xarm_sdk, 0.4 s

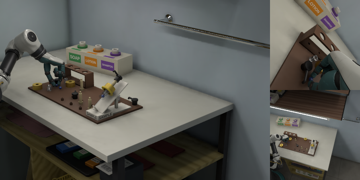R 376 -399 826, -13 -21 -97, 84 -54 0, 1, tips 15 33 124, 16 55 125, 6 44 70, -10 41 62, -21 39 56. Base. Camera -1131 -1425 1469, 86 38 -35, 40 -91 0
arm.set_servo_cartesian([376.1, -399.0, 826.4, 179.8, 14.3, 57.2])
arm.set_gripper_position(9)
arm.move_thumb(14.9, 33.5, 124.1)
arm.move_index(16.3, 55.2, 125.2)
arm.move_middle(6.5, 43.8, 69.8)
arm.move_ring(-9.7, 41.1, 61.6)
arm.move_little(-21.3, 39.4, 56.3)
base.move(0.0, 0.0, 0.0)

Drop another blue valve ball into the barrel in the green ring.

arm.set_servo_cartesian([401.4, -394.5, 875.5, 179.5, 13.2, 57.1])
arm.set_gripper_position(4)
arm.move_thumb(15.4, 38.0, 123.2)
arm.move_index(16.9, 51.8, 124.1)
arm.move_middle(6.4, 43.7, 69.8)
arm.move_ring(-9.7, 41.2, 61.3)
arm.move_little(-21.0, 39.3, 56.8)
base.move(-0.1, -0.2, 0.0)
